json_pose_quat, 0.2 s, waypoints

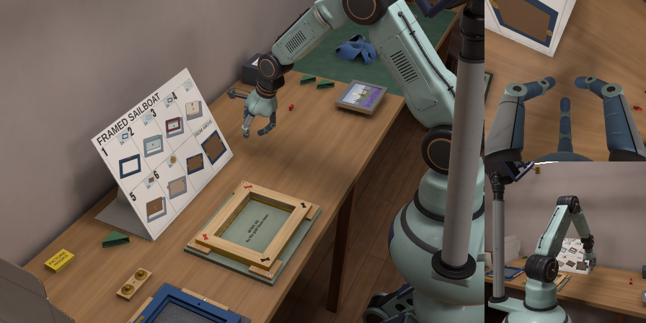R 543 -105 92, 30 -6 -95, -10 -99 3, 37, tips 0 -27 147, 23 13 146, -23 13 147. Base. Camera -101 1184 1021, 38 -72 -59, -89 -46 0
{"arm": {"position": [0.543, -0.105, 0.092], "rotation": [0.022, 0.987, -0.046, 0.155], "gripper": 0.037, "thumb": [0.000, -0.027, 0.147], "index": [0.023, 0.013, 0.146], "middle": [-0.023, 0.013, 0.147]}, "base": [0.000, 0.000, 0.000]}

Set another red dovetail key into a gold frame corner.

{"arm": {"position": [0.543, -0.106, 0.092], "middle": [-0.023, 0.014, 0.147]}, "base": [0.000, -0.027, -0.001]}
